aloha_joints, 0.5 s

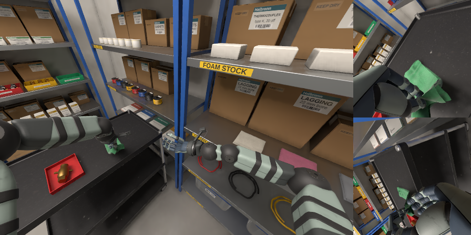R joints 76 46 99 113 16 8 72, 543 20 1035, 37 85 37, 31 27 -91, 44, tips 12 11 105, 18 68 105, 4 68 105, -10 68 102. L joints 134 24 25 95 47 2 6, 590 306 942, 1 1 -100, -83 -55 -1, 0, tips 13 -30 105, 18 -41 105, 2 -39 106, -10 -38 102. Torso joints 688. Head -3 36. Camera 143 -4 1438, 81 -4 -58, -5 -100 0
[2.333, 0.413, 0.434, 1.658, 0.826, 0.037, 0.099, 0.00, 0.013, -0.030, 0.105, 0.018, -0.041, 0.105, 0.002, -0.039, 0.106, -0.010, -0.038, 0.102, 1.325, 0.803, 1.724, 1.968, 0.277, 0.143, 1.263, 0.55, 0.012, 0.011, 0.105, 0.018, 0.068, 0.105, 0.004, 0.068, 0.105, -0.010, 0.068, 0.102, 0.688, -0.052, 0.620]

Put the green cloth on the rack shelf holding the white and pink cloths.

[2.316, 0.413, 0.432, 1.657, 0.817, 0.052, 0.104, 0.00, 0.015, -0.052, 0.095, 0.016, -0.029, 0.099, 0.004, -0.032, 0.102, -0.010, -0.039, 0.102, 1.307, 0.804, 1.719, 1.962, 0.263, 0.140, 1.243, 0.55, 0.012, 0.011, 0.105, 0.018, 0.068, 0.105, 0.004, 0.068, 0.105, -0.010, 0.069, 0.102, 0.706, -0.051, 0.620]
